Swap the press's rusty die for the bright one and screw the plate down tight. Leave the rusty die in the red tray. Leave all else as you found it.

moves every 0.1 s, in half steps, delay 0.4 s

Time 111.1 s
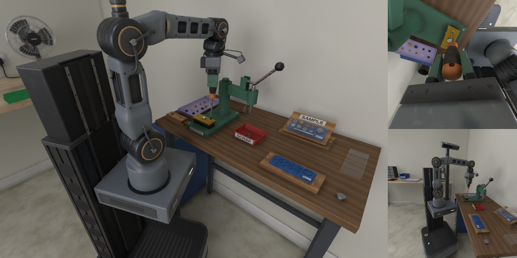C532 R514571443500600500509500400033e453521386

R497500501500428500500
R500500500500470500500
hold
hold
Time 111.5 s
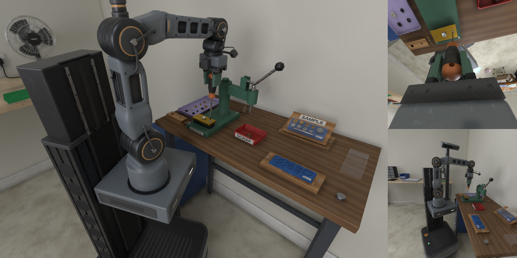C532 R514571444500600500581500441033e453521386

R501510498
R499518497
R499514497
R501508498500508500500
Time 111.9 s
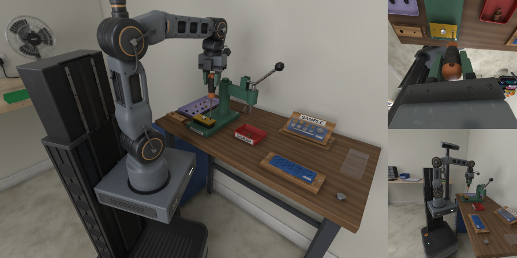C532 R513571444500600500588500452033e453521386

R503508499500548500500
R504508497499592502500
R504508497499616502500
R505508496499624502500
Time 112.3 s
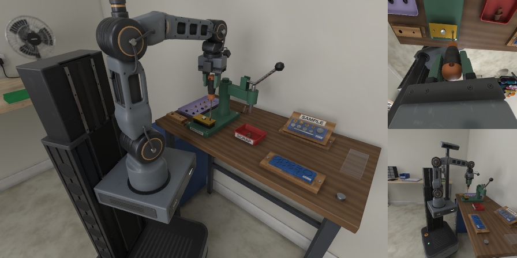C532 R513573444500600501587500451033e452521385

R502508496497624501500
R502508496497622501500
R500508496498622499500
R501508494500624500500
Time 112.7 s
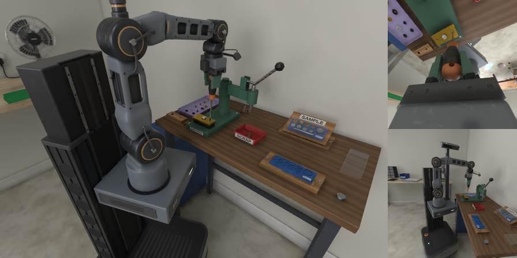C532 R514573443500600501541501409033e453521385

R498508495500624500500
R497506496499626502500
R496506498497626501500
R496506498499620502500
